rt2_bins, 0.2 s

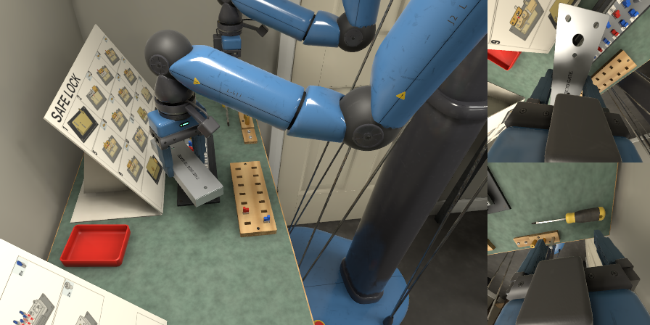R 329 -326 114, 0 0 -100, 0 -100 0, 94. L 463 62 127, 0 0 -100, -89 -45 0, 58. Base. Camera 419 570 575, -11 -74 -67, -99 13 2

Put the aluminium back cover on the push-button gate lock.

0 128 128 128 128 128 128 0 126 90 120 128 127 90 124 128 128 128
